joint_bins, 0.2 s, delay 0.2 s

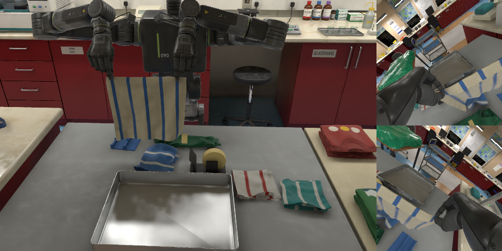R joints 114 58 -84 123 77 -83 68, 445 -193 1117, 7 9 -99, 100 0 7, 0, tips 15 41 124, 17 53 125, 7 45 63, -10 43 56, -22 42 51. L joints 106 30 -75 117 69 -96 85, 445 39 1117, 7 -9 -99, -100 1 -7, 0, tips 16 -40 124, 18 -55 125, 6 -45 62, -10 -43 56, -22 -42 51. Torso joints 276. Base. Camera 1455 106 1520, -86 -3 -51, -3 100 0

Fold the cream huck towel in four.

128 128 128 128 128 128 127 0 128 128 128 128 128 128 128 128 128 128 128 128 128 128 128 128 127 128 127 128 128 128 0 128 128 128 128 128 128 128 128 128 128 128 128 128 128 128 128 113 176 128
